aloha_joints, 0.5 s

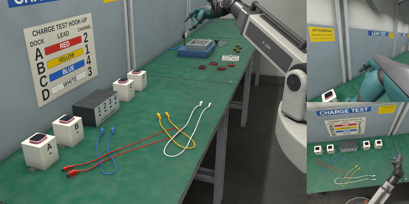R joints 60 111 36 33 -50 14, 482 -502 340, 73 4 -68, 32 -90 29, 45, tips 15 4 122, 15 91 122, 6 36 87, -9 31 78, -18 33 70. Torso joints 568. Base. Camera 405 1010 590, 16 -90 -40, -99 -16 -3
[1.042, 1.940, 0.036, 0.570, -0.875, 0.241, 0.48, 0.015, 0.004, 0.122, 0.015, 0.091, 0.122, 0.006, 0.036, 0.087, -0.009, 0.031, 0.078, -0.018, 0.033, 0.070, 0.568, 0.000, 0.000, 0.000]

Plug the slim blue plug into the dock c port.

[0.714, 1.978, 0.010, -0.241, -0.847, 1.109, 0.26, 0.015, 0.016, 0.122, 0.015, 0.075, 0.123, 0.006, 0.036, 0.087, -0.009, 0.032, 0.078, -0.017, 0.033, 0.070, 0.568, 0.000, 0.000, 0.000]
